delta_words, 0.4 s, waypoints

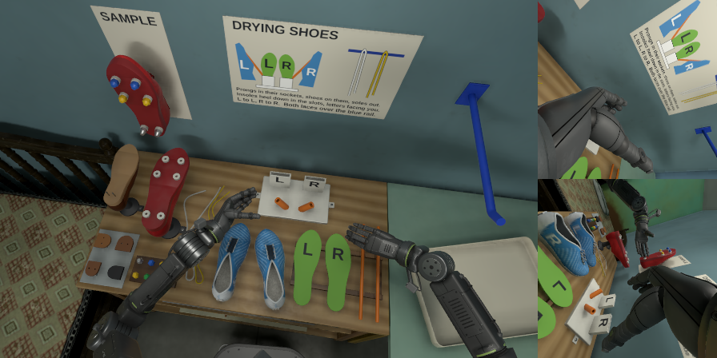R 272 931 304, -17 81 56, -95 -29 14, 81, tips 13 -10 103, 18 89 104, 3 90 105, -11 90 102, -24 88 86. L -34 852 380, 97 -12 21, 15 -36 -92, 81, tips 13 10 103, 18 -89 104, 3 -89 105, -11 -90 102, -24 -88 86. Base. Camera 1953, 0 88 47, 100 -1 0

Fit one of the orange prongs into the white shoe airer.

R left 2 near 1 tipaway 0r500500500 L left 2 tipaway 0 B512466464
